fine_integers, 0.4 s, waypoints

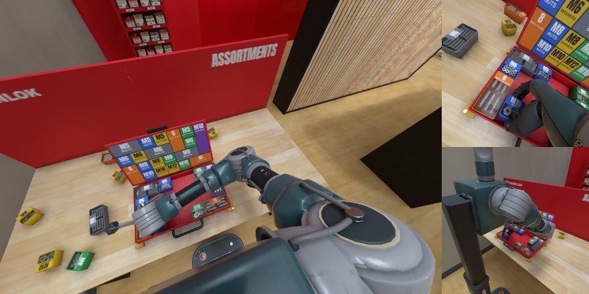R 293 186 50, -31 17 -94, 95 2 -31, 48, tips 16 15 124, 24 79 125, 6 78 125, -10 43 56, -22 42 51. Base. Head -20 55. Camera 121 -26 711, 54 -19 -82, -34 -94 0
29341,18556,5032,-19829,-19635,1462,4808,1561,1531,12436,2377,7851,12546,590,7827,12536,-1033,4271,5574,-2220,4189,5102,0,0,0,-3476,9611

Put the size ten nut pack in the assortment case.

29135,18747,4697,-19823,-19639,1451,3314,1562,2529,12337,2376,7350,12546,590,7325,12435,-1065,4211,5613,-2179,4194,5119,-6,0,2,-3472,9611
